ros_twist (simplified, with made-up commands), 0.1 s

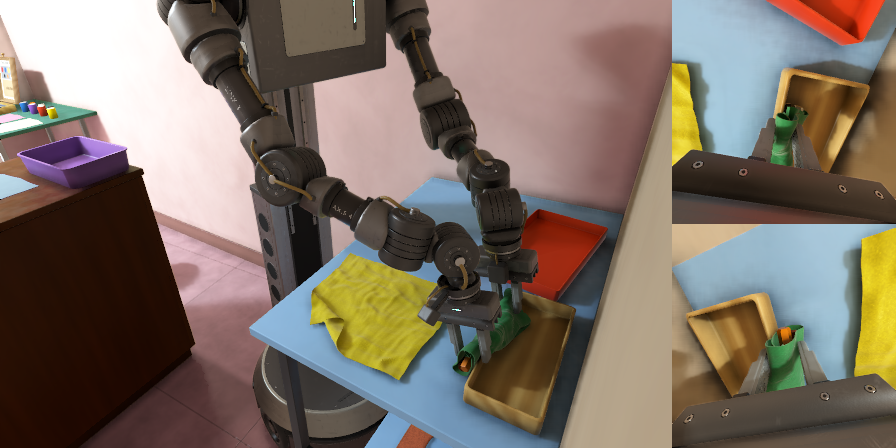R 620 -85 43, 24 8 -97, -93 -27 -25, 38. L 595 64 48, 21 5 -98, 94 26 22, 24. Base. Camera 920 -577 623, -71 51 -49, 61 79 -7

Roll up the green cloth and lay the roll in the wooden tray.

right_twist: {linear: {x: -0.013, y: 0.000, z: 0.011}, angular: {x: 0.00, y: 0.00, z: 0.00}}
right_gripper: {position: 0.038}
left_twist: {linear: {x: 0.000, y: 0.000, z: 0.000}, angular: {x: 0.00, y: 0.00, z: 0.00}}
left_gripper: {position: 0.021}
cmd_vel: {linear: {x: 0.000, y: 0.000}, angular: {z: 0.00}}
